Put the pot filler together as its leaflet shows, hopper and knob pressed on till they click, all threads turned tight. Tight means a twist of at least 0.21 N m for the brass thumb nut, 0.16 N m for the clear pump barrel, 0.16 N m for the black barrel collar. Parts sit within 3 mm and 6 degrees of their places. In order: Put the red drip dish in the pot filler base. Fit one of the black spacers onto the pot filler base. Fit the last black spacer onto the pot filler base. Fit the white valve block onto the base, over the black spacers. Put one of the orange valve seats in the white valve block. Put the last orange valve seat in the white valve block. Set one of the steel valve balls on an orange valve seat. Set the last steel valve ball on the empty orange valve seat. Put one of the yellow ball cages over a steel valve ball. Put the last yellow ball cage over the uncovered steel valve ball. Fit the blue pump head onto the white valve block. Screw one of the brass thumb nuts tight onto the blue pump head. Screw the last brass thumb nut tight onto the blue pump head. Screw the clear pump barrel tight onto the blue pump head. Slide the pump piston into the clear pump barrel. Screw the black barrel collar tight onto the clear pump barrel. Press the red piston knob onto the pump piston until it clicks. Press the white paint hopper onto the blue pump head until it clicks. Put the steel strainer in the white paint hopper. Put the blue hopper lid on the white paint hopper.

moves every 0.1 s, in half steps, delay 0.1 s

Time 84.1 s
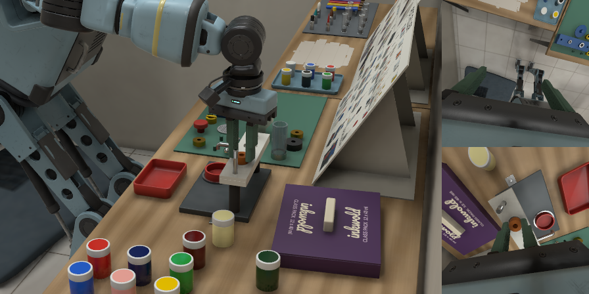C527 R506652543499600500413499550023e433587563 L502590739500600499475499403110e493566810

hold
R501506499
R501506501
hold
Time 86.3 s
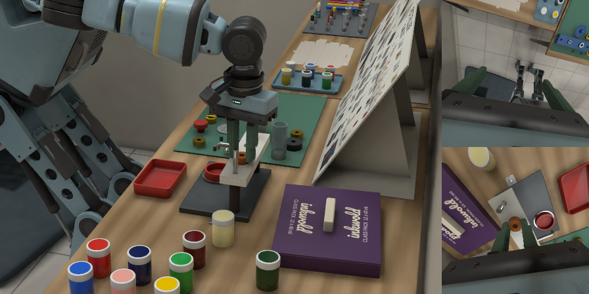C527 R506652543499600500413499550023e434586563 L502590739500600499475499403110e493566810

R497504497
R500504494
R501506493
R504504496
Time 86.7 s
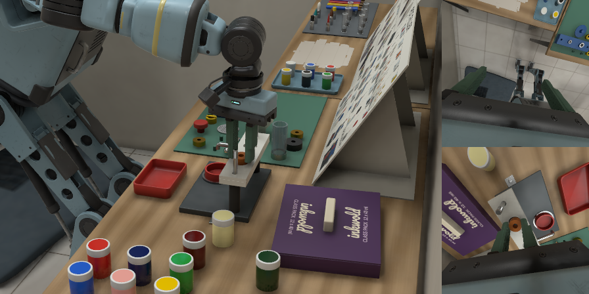C527 R506653543499600500413499550023e433587563 L502590739500600499475499403110e493566810

R507502499
R506502503
R504502504
R503502506
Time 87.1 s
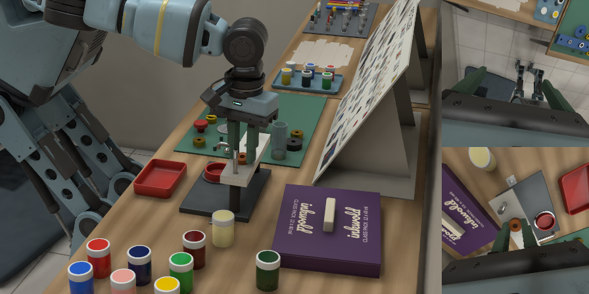C527 R507653543498600500413499550023e435587564 L502590739500600499475499403110e494566810

R501502507
R497502506
R494504503
R496504499
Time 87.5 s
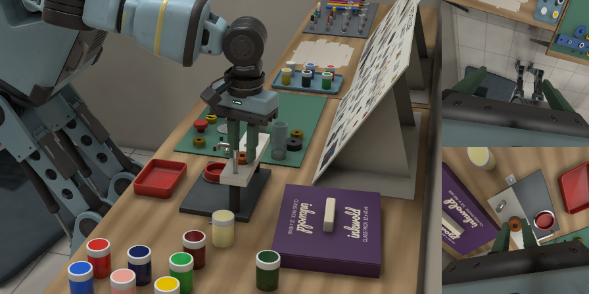C527 R507653544499600500413499550023e434587563 L502590739500600499475499403110e493566810

R499504496
hold
R501502499
R503502500
hold
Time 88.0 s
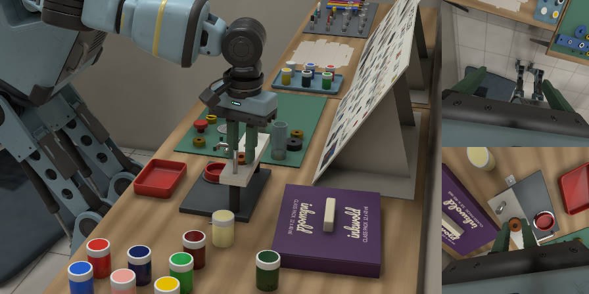C527 R506653543499600500413499550023e434587563 L502590739500600499475499403110e493566810

hold
R500506500
R500508500
R500510500
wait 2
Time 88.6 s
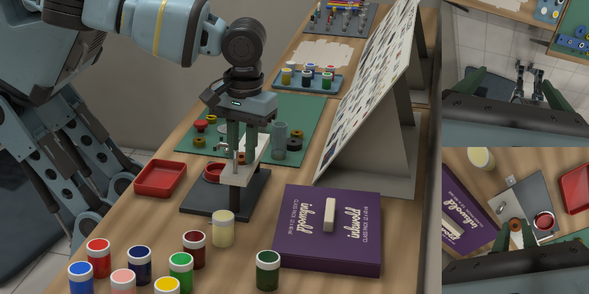C527 R506653543499600500413499550023e434587563 L501590739500600499475499403110e493566810

R501506499
hold
R501504499
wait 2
R501506501
hold
R500506500
hold
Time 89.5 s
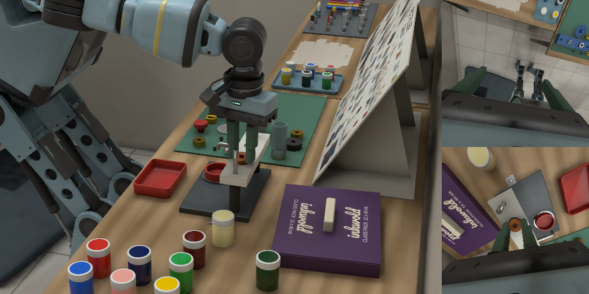C527 R506653543499600500413499550023e434587563 L502590739500600499475499403110e493566810

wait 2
R501506499
hold
R503506497
R504506499
hold
R503506503
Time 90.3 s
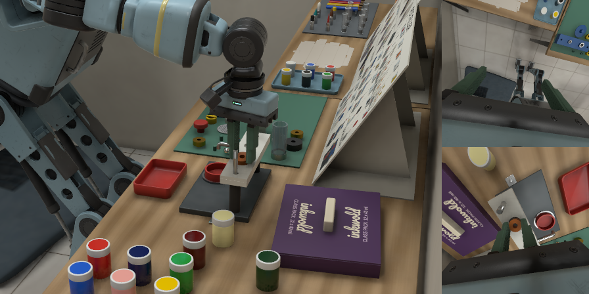C527 R507653543499600500413499550023e434587564 L502590739500600499475499403110e493566810

R501506504
R499506504
R496506504
R496506501
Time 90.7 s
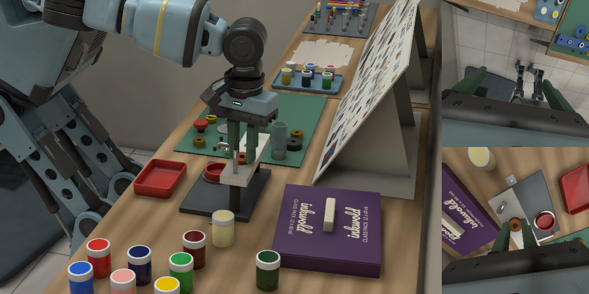C527 R507653543499600500413499550023e434587563 L502590739500600499475499403110e494566810

R496506499
R497506497
R499506496
R503506494
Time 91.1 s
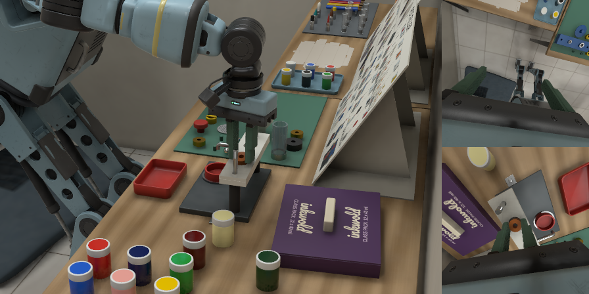C527 R506653543499600500413499550023e433587563 L502590739500600499475499403110e493566810

R506506497
R506508500
R506508503
R503508503
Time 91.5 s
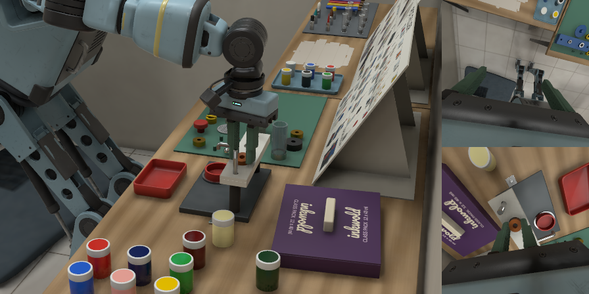C527 R507653543499600500413499550022e434587564 L501590739500600499475499403110e494566810

R501508504
R499508501
hold
hold
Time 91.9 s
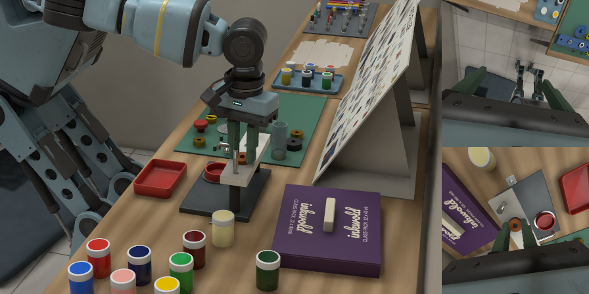C527 R507653543499600500413499550022e434587563 L502590739500600499475499403110e494566810

R500502500
R501498501499500501500
R501494501493500504500
R501490501484500507500
R501490499479500510500
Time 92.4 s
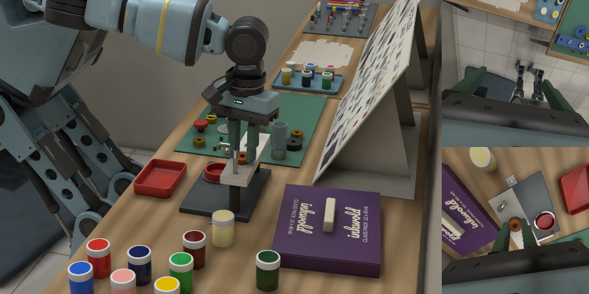C527 R507652543497600496413499550022e435587564 L502590739500600499475499403110e493566810

R501492499476500513500
R499498499477500514500
R497500497479500513500
R497500497483500509500
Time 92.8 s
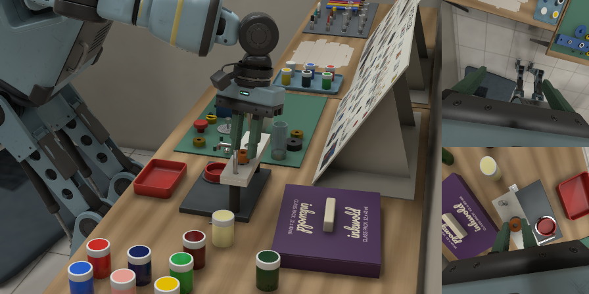C527 R507651543487597480413499550022e439584566 L502590739500600499475499403110e493566810

R499500499489500506500
hold
hold
hold
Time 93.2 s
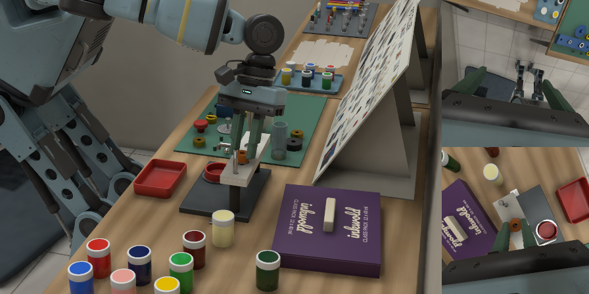C527 R507651543484595473413499550022e441583567 L502590739500600499475499403110e493566810

hold
R500504500
R500506500
R500506500
R500506500
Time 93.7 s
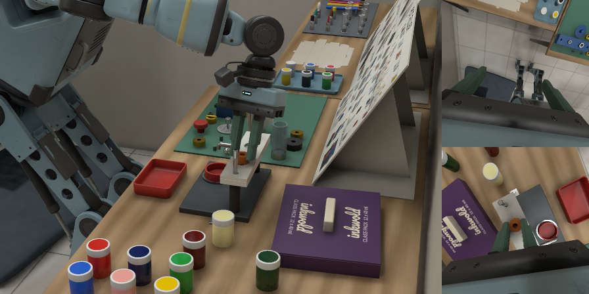C527 R507652543484595473413499550022e441584567 L502590739500600499475499403110e493566810

R500506500
R500506500
hold
hold
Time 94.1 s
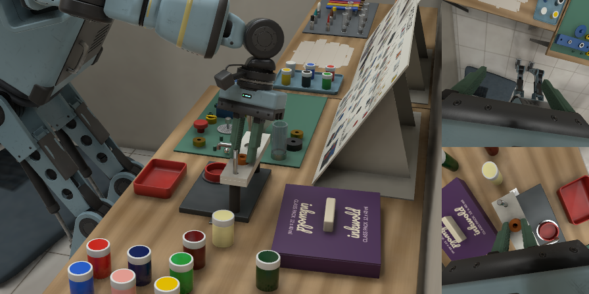C527 R507653543484595473413499550022e441584567 L502590739500600499475499403110e493566810

hold
R500500500500500500512
hold
hold
hold
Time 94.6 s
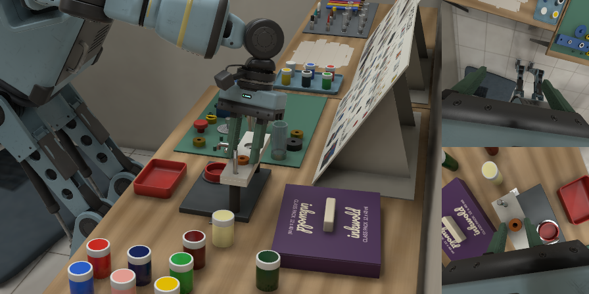C527 R507653543484595473413499550034e441584567 L502590739500600499475499403110e493566810

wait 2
R499478501500498500500
R501454504500494500500
R504442518501478499500
R507442535504458499500
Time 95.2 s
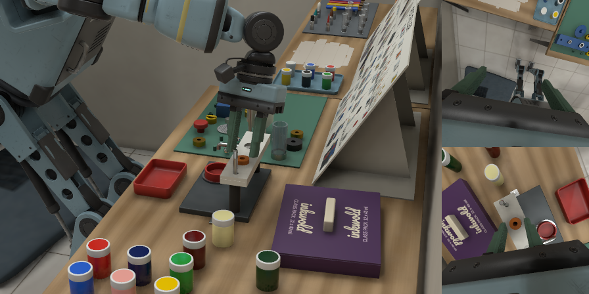C527 R507648543484595473412499548034e440582567 L502590739500600499475499403110e494566810

R510452549504440499500
R513466558506430500507
R512482562507426501500
R512490565508424500500e477494492
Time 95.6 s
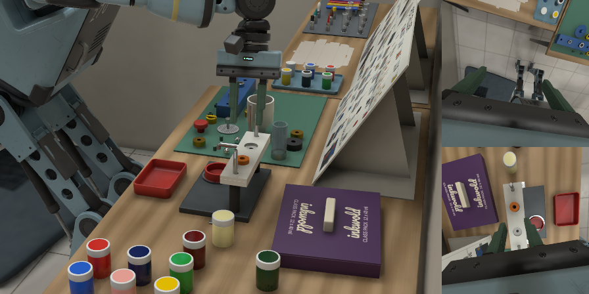C527 R509638553496596472400499510041e434578565 L502590739500600499475499403110e493566810

R512494565507424501500e484492496
R510496566507424501500
R510502566507424504500
R510504566507424504500
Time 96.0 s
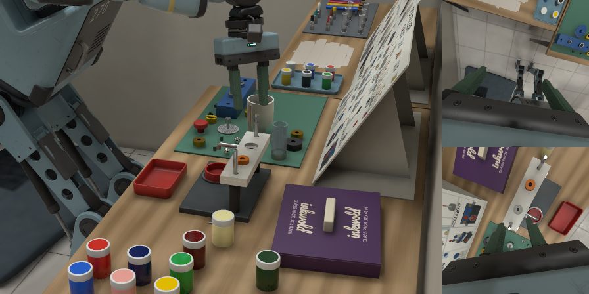C527 R512637567510597479411499454041e431577564 L502590739500600499475499403110e494566810

R509506568506422506500
R507508566503422506500e510500504
R507510566503424506500e517496508
R507510566503424506500
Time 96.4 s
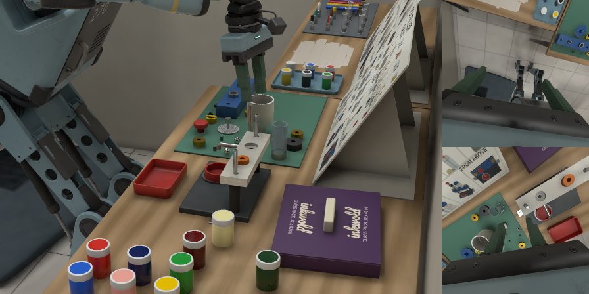C527 R514638581514599490451499413041e433578564 L502590739500600499475499403110e494566810

R506514565501422507500
R503514565501424507500
R503516565499424507500
R504516564499424507500
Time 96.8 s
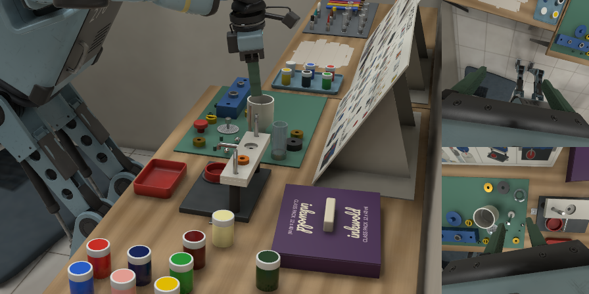C527 R515641595512599500506499400041e438579567 L502590739500600499475499403110e494566810

R504518564499424507500e541504524
R504520561497424506500e541500527
R504522561496424504500
R504524561496426504500
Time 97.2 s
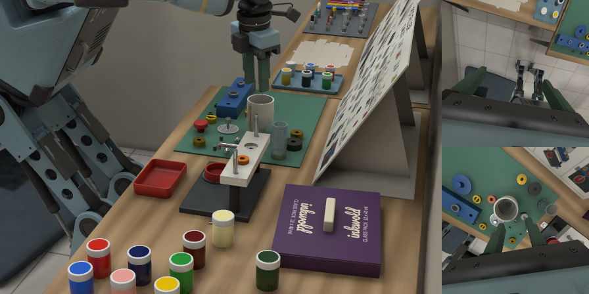C527 R516645609505600503559499419041e446580572 L502590739500600499475499403110e494566810

R506526559496426504500
R504530558494426503500
R504532552494434503500e540510534
R503536542496446501500e533508527
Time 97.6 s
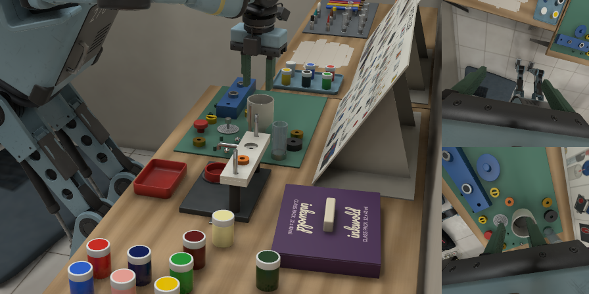C527 R518650622500600501593500463041e455583578 L502590739500600499475499403110e494566810

R503544525497466500500
R501552510
R501552501500498500500
R500546500
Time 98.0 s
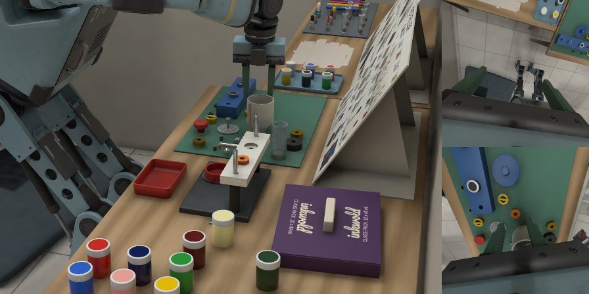C527 R519659628499600498599500489041e461586582 L502590739500600499475499403110e494566810

R500528500
hold
hold
hold
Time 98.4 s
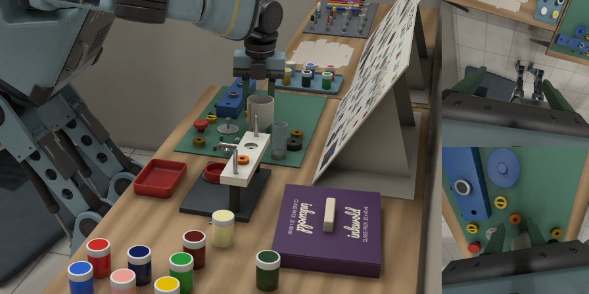C527 R519666628499600498599500489041e462590583 L502590739500600499475499403110e494566810

R500514500
R500528500
R500534500
R501530501
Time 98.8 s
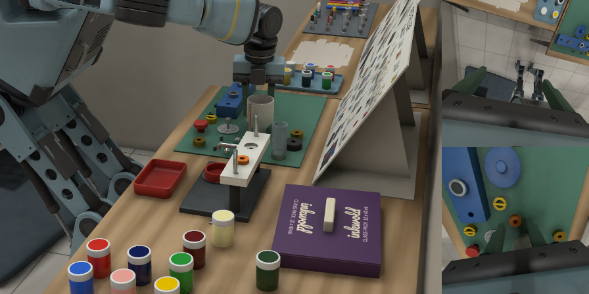C527 R519670628499600498599501489041e462591583 L502590739500600499475499403110e494566810

R500518500
hold
R500500500
hold
R500500500500500500476
hold
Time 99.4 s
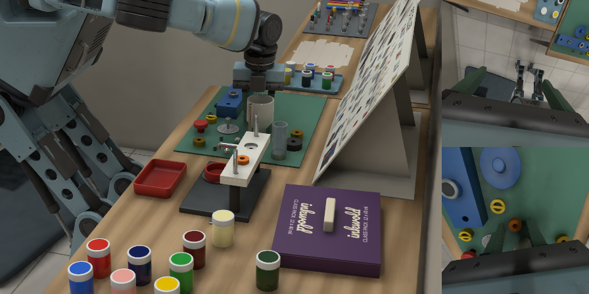C527 R519673628499600498599500489041e462593583 L502590739500600499475499403110e494566810

hold
hold
R500498500
R500484500
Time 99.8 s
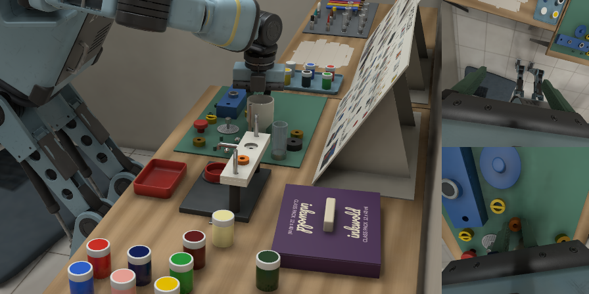C527 R519673628499600498599500489023e462593583 L502590739500600499475499403110e494566810

R499466501
R499440501500500500490
R499420499e489456494
R500404492500498500500e483448492
